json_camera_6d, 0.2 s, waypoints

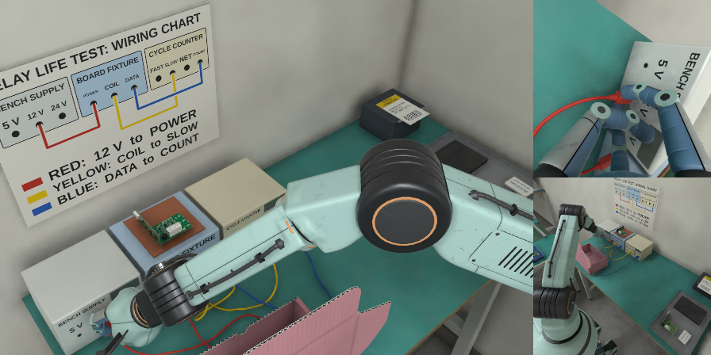R -268 266 957, -56 41 72, -36 -90 23, 20, tips 0 28 101, 11 0 142, -15 1 144. Base. Camera 1681, 0 -74 -67
{"arm": {"position": [-0.268, 0.266, 0.957], "rotation": [-0.745, 0.133, -0.653, -0.362, -0.903, 0.230], "gripper": 0.020, "thumb": [0.000, 0.028, 0.101], "index": [0.011, 0.000, 0.142], "middle": [-0.015, 0.001, 0.144]}, "base": [0.000, 0.000, 0.000]}

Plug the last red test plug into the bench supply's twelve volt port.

{"arm": {"position": [-0.269, 0.264, 0.959], "rotation": [-0.746, 0.133, -0.653, -0.362, -0.903, 0.230], "gripper": 0.005, "thumb": [0.000, 0.028, 0.101], "index": [-0.008, 0.001, 0.133], "middle": [0.007, -0.004, 0.132]}, "base": [0.000, 0.000, 0.000]}
